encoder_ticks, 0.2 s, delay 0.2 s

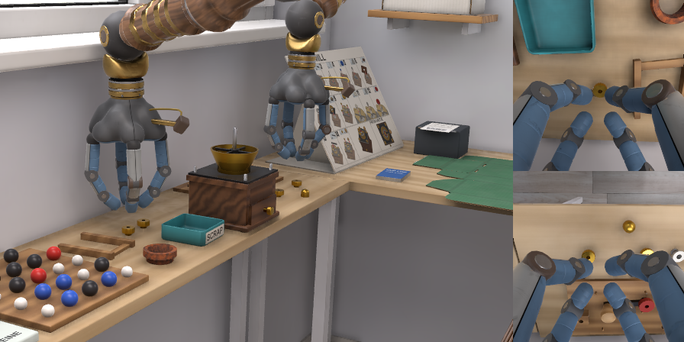R joints 52 68 -129 105 54 -61 33, 514 -209 83, 1 3 -100, 79 61 2, 26, tips 0 -23 178, 25 0 178, 0 23 178, -23 0 178. L joints 47 50 -97 76 53 -75 -17, 679 245 66, -1 -4 -100, -61 79 -2, 28, tips 0 24 179, 24 0 179, 0 -24 179, -24 0 179. Torso joints 544. Camera 7 1529 461, 32 -92 -23, -94 -33 4
2634,2824,580,3246,2668,1359,2421,26,0,-23,178,25,0,178,0,23,178,-23,0,178,2586,2613,946,2909,2655,1200,1856,28,0,24,179,24,0,179,0,-24,179,-24,0,179,544

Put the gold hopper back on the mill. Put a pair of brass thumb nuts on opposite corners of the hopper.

2652,2818,563,3227,2664,1383,2400,29,0,-24,178,24,0,179,0,24,178,-24,0,179,2586,2613,946,2909,2655,1200,1856,28,0,24,179,24,0,179,0,-24,179,-24,0,179,544
